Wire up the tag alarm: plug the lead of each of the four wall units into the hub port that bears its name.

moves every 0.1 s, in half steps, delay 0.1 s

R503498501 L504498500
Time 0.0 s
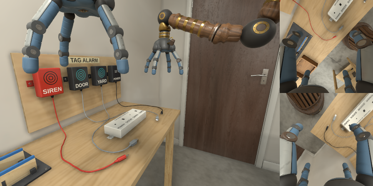C513 R534514447497600499415498553195t500390679i609500679m500609679r391500679e620476394 L472502330496600504556499583195t500610679i610500679m500390679r390500679e537447244

R503492501 L504492500
R504478498e496480500 L503478501e496482502
R504462498e497462499 L502462499e498464501
R504456500e497454499 L504456498e498456501
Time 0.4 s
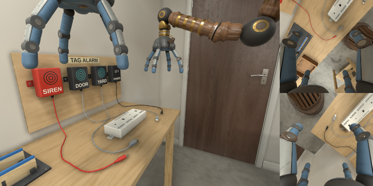C513 R534511447497600499415498553195t500390679i609500679m500609679r391500679e619474394 L472498330496600504556499583195t500610679i610500679m500390679r390500679e536446244

R504462500e497458499 L506460499e498460501
R504474500e498468501 L504472500e498470501
hold
hold
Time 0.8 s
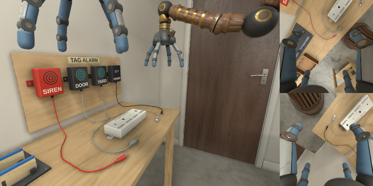C513 R534504447497600499415498553195t500390679i609500679m500609679r391500679e620466394 L472492330496600504556499583195t500610679i610500679m500390679r390500679e536437244

hold
R502496499
hold
B502499500
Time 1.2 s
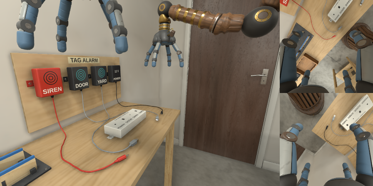C513 R534504447497600499415498553195t500390679i609500679m500609679r391500679e620466394 L472492330496600504556499583195t500610679i610500679m500390679r390500679e536437244

B509493500
B519483500
B530474500
B539467500
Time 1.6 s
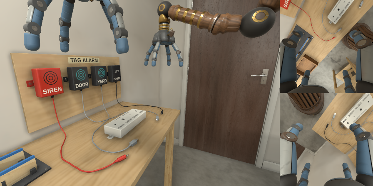C513 R534504453497600500415498553195t500390679i609500679m500609679r391500679e620465399 L472492336496600505556498583195t500610679i610500679m500390679r390500679e536437250

B544462500
B545461500
B542464500
B537469500
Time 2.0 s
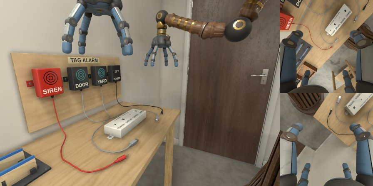C513 R534505481497600499415498553195t500390679i609500679m500609679r391500679e620466423 L472492364496600504556499583195t500610679i610500679m500390679r390500679e536437274

B529475500
B518484500
hold
hold
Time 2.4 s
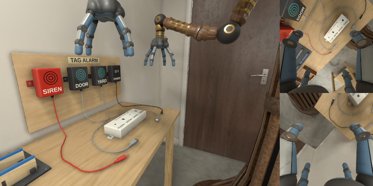C513 R534505495497600499415498553195t500390679i609500679m500609679r391500679e620466440 L472492377496600504556499583195t500610679i610500679m500390679r390500679e537437290

hold
hold
hold
hold
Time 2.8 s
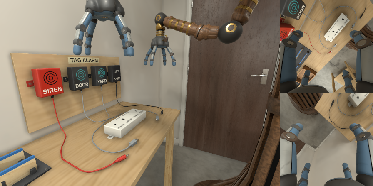C513 R534504492497600500415498553195t500390679i609500679m500609679r391500679e620466440 L472492375496600504556498583195t500610679i610500679m500390679r390500679e537437290

hold
hold
hold
hold
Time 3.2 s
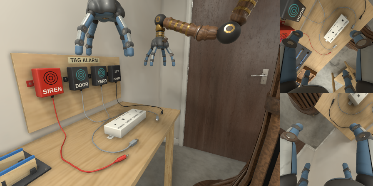C513 R534505494497600499415498553195t500390679i609500679m500609679r391500679e620466440 L472492377496600504556499583195t500610679i610500679m500390679r390500679e536437291

R504498498 L504498498
Li506500498r494500498
Li516500493r484500493
Li526500486r474500486
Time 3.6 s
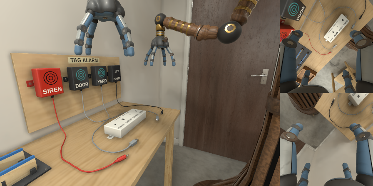C513 R534504493497600499415498553195t500390679i609500679m500609679r391500679e620466440 L472492376496600504556499583195t500610679i613500678m500390679r387500678e536437291

Li528500482r472500482
Li519500487r481500487
Li513500490r487500490
Li506500496r494500496
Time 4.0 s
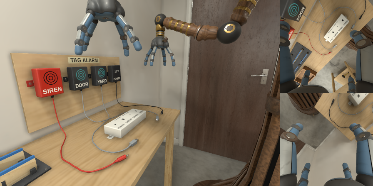C513 R534504494497600499415498553195t500390679i609500679m500609679r391500679e620466440 L472492377496600504556499583195t500610679i640500662m500390679r360500662e536437291

hold
Lt500497500i501500499m500503500r499500499
L505502497500504504500t500492500m500509500
L507508496499508507500t500488500m500512500
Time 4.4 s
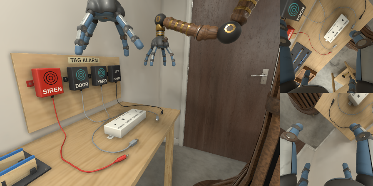C513 R534504494497600499415498553195t500390679i609500679m500609679r391500679e620466440 L472492377496600504556499583195t500608679i646500658m500392679r354500658e536437291

L510514493501514511500t500489500m500511500
L512520492501518515500t500492500m500511500
R504498498 L512524488498522519500t500495500m500511500
L515528486497524521500t500495500m500511500e551502481
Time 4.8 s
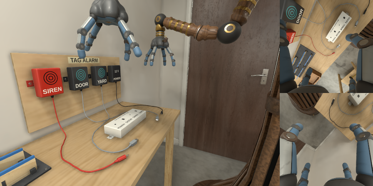C513 R534504494497600499415498553195t500390679i609500679m500609679r391500679e620466440 L473496375487599505565505576168t500595679i646500657m500407679r354500657e541436287

L516530488498526523500t500494500m500511500e567514487
L516532488496528524500t500493500m500511500e576520491
L516534488494528525500t500492500m500511500e574514492
L515534486492526524500t500492500m500512500e562500485
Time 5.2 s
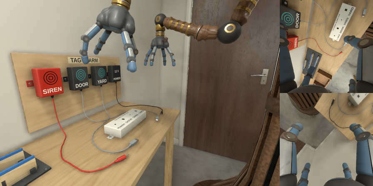C513 R534504494497600499415498553195t500390679i609500679m500609679r391500679e620466440 L475503372471595506577519561147t500587679i646500657m500420679r354500657e555438284

L515534486492526524500t500492500m500512500e564502491
L514534484489528523500t500492500m500512500e562500490
L515536486488528521500t500492500m500512500e550494489
L517536485487528520500t500492500m500512500e551498495
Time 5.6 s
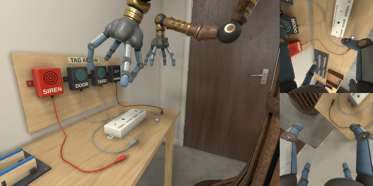C513 R534504494497600499415498553195t500390679i609500679m500609679r391500679e620465440 L477511369456589507583538541123t500577679i646500657m500434679r354500657e569438281

L516538483486528516500t500492500m500512500e537494493
L516540483484530512500t500489500m500512500e529494495
L516540483482530509500t500488500m500513500e521496498
L514540482482530504500t500488500m500513500e504492494
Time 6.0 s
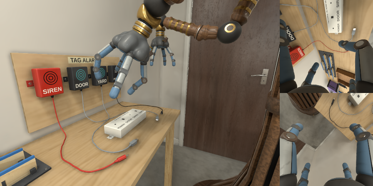C513 R534504494497600499415498553195t500390679i609500679m500609679r391500679e619465440 L480520366448585508585551517098t500565679i646500657m500448679r354500657e578437280

L514538482479530499500t500487500m500513500e496494496
L514538482479530495500t500487500m500513500e487496497
L513534485482528491500t500487500m500513500e486500498
L513532485482528486500t500487500m500513500e488506504
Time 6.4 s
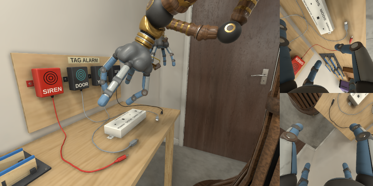C513 R534504494497600499415498553195t500390679i609500679m500609679r391500679e619465440 L482529362450587507586550490066t500549679i646500657m500463679r354500657e578436279

L511530486484528481500t500487499m500513499e479506506
L510530488486526480500t500487499m500507499e469504504
L509528487486526480500t500487500m500505500e462502503
L509528487487528478500t500489500m500502500e463504507
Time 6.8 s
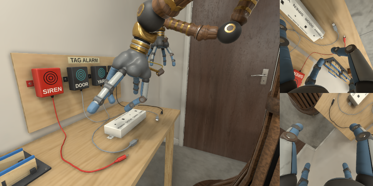C513 R534504494497600499415498553195t500390679i609500679m500609679r391500679e619465440 L484535359462592506587538469040t500535679i646500657m500475679r354500657e574437279

L509528487488528477500t500498499i499500501m500506498r501500501e464504509
L510528488489526478500t500487493i495500505m500522488r505500505e453498503
L511530486489528478500t500496500i500500501m500501500r500500501e460504509
L511532486491528478500t500491497i497500502m500510495r503500502e461506512
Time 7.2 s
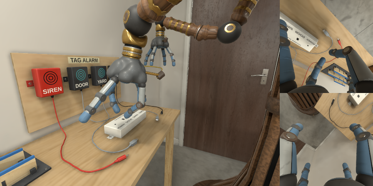C513 R534504494497600499415498553195t500390679i609500679m500609679r391500679e620465440 L486543356480598503582518445014t500521675i644500659m500488674r356500659e566437280

L510532488494526479500t500487493i496500503m500516489r504500503e453498508
L508532489496524482500t500504502i502500498m500493503r498500498e446492504
L508530489496522487500t500507505i503500497m500486507r497500497e453492503
L506524490497516490500i504500496r496500496
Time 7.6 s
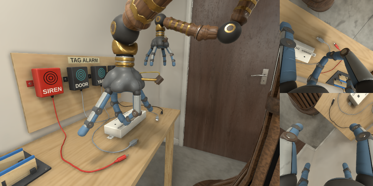C513 R534504494497600499415498553195t500390679i609500679m500609679r391500679e620465440 L489551353495600501571504430006t500516675i639500664m500491672r361500664e557437282

L505518493499512494500i503500497r497500497e484504508
L504512496500508496500i503500497r497500497e499510512
Li505500496r495500496e502510508
hold
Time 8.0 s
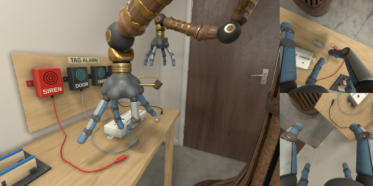C513 R534504494497600499415498553195t500390679i609500679m500609679r391500679e620465440 L489555352500600501565500424025t500523679i637500665m500478679r363500665e553437283

hold
Li505500496r495500496
Li505500496r495500496
Lr496500496
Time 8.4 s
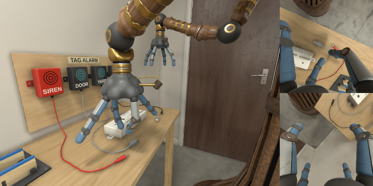C513 R534504494497600499415498553195t500390679i609500679m500609679r391500679e620466440 L489554352500600500565500424025t500523679i643500661m500478679r357500661e553437284

L504498500
Li502500498r497500497
hold
Lr497500497
L504498500i503500497r496500496
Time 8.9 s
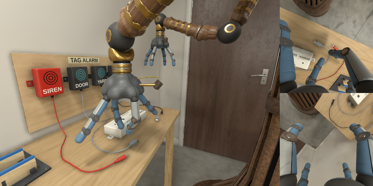C513 R534504494497600499415498553195t500390679i609500679m500609679r391500679e620466440 L489555352500600501565500424025t500523679i644500660m500478679r357500660e553437284

L505498502
Lr497500497
hold
hold
L510514511500492500500r497500497
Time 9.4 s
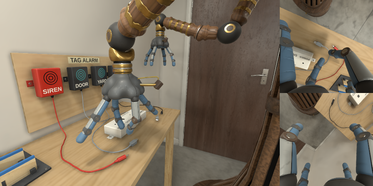C513 R534504494497600499415498553195t500390679i609500679m500609679r391500679e620466440 L490555352500600500565500424025t500523679i644500660m500478679r358500661e553438284

L518532522500482500500
L525546532500472500500r497500497
L528552535498470501500r497500497
L525552528498476501500r497500497
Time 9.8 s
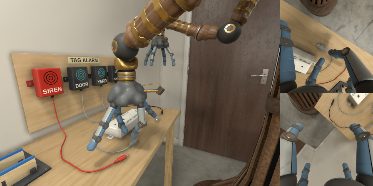C513 R534504494497600499415498553195t500390679i609500679m500609679r391500679e620466440 L493562358501600501576500435025t500523679i644500660m500478679r360500663e557444289

L516546519501484502500r497500497
L508534507501492502500r497500497
L504522500r497500497
L503510501r496500496
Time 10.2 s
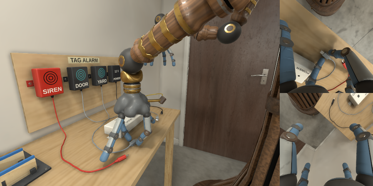C513 R534504494497600499415498553195t500390679i609500679m500609679r391500679e620466440 L496571361500600500582500443025t500523679i644500660m500478679r362500664e561451296

hold
Lr494500495
L504498498
hold
Lr495500496
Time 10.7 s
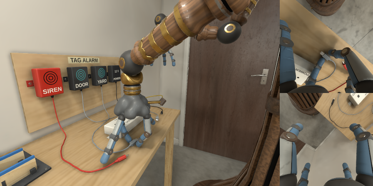C513 R534504494497600499415498553195t500390679i609500679m500609679r391500679e620466440 L496573361500600500582500443025t500523679i644500660m500478679r362500664e561452296

Lr495500496
L502500499r495500496e489498501
L502502499r495500496
hold
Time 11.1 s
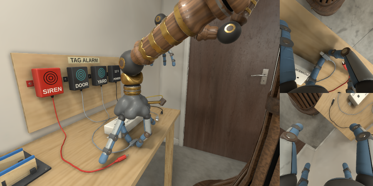C513 R534504494497600499415498553195t500390679i609500679m500609679r391500679e620466440 L496573361500600500582500443024t500522679i644500660m500478679r357500661e560452296

L503502501500500500500
Lr498500498
hold
Lt500498500i502500498m500502500r498500498
L503500501t500496500m500504500
L503498501t500495500
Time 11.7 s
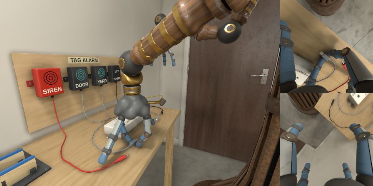C513 R534504494497600499415498553195t500390679i609500679m500609679r391500679e620466440 L496573361500600500582500443024t500522679i643500660m500478679r356500659e560451296

Lt500495500i503500497m500505500
Lt500495500m500505500
Lt500495500m500505500
Lt500499499m500502498r498500498
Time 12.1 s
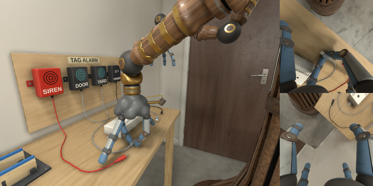C513 R534504494497600499415498553195t500390679i609500679m500609679r391500679e620466440 L496573361500600500582500443014t500516679i642500661m500483679r357500660e560451296

Lt500496497i501500499m500507496r501500501
Li497500502m500507495r504500503
L503496501t500495498i495500504m500508497r506500505
L504476503500502500500i496500503m500507497r506500505
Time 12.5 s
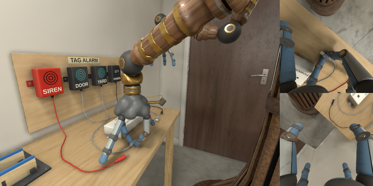C513 R534504494497600499415498553195t500390679i609500679m500609679r391500679e620466440 L496573361500600500582500443012t500516679i640500663m500484679r358500662e560451296

L504452507500506500500i499500501r507500505
L508426521500516500500r503500502
L511408537500528500500e470468475
L515398553500538500500r503500502e453464476
